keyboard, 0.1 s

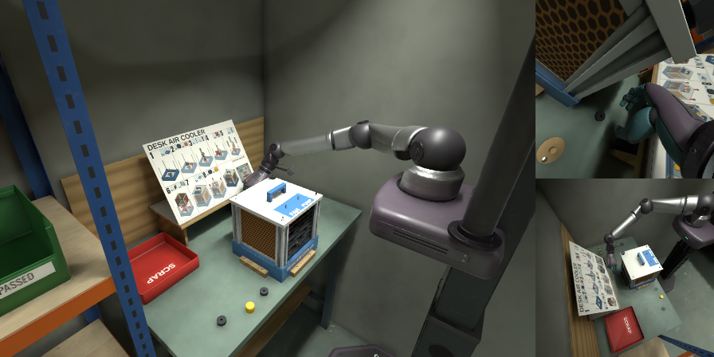R -54 637 1036, -19 97 15, -61 1 -79, 39, tips 15 20 124, 24 74 125, 6 74 126, -10 41 66, -21 39 59. Base. Camera 735, 0 46 89, 100 -1 0

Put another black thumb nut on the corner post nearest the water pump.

> d1 f9 q3
